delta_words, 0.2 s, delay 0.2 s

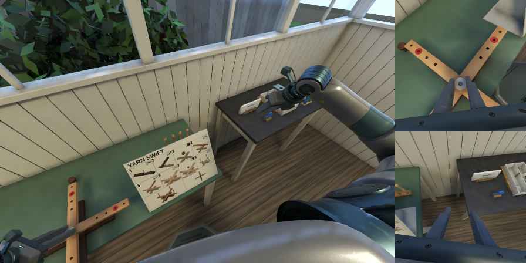R 328 446 516, -9 87 49, 98 0 19, 50. L -548 718 59, 13 87 48, 97 0 -26, 29. Base. Head -16 50. Camera 806, 0 76 65, 100 0 0

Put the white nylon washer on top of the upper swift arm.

R right 0 L down 6 close 10
